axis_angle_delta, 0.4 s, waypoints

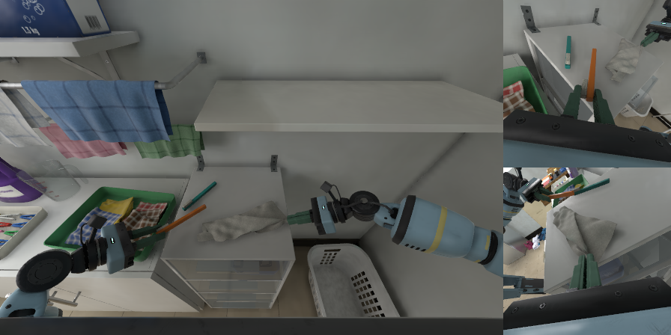R 435 -129 903, 7 88 -47, 95 -20 -22, 2. L 383 274 922, 59 -66 -46, -75 -67 0, 22. Base. Head 0 43. Camera 151 0 1398, 73 0 -68, 0 -100 0

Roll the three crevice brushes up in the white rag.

right position: 0.0 0.0 0.0; gripper: 0.5
left position: 2.2 -1.9 -0.7; rotation: 0.00 0.01 1.00 6.0; gripper: 0.0
base: 0.0 0.0 0.0
head: -0.1 0.0
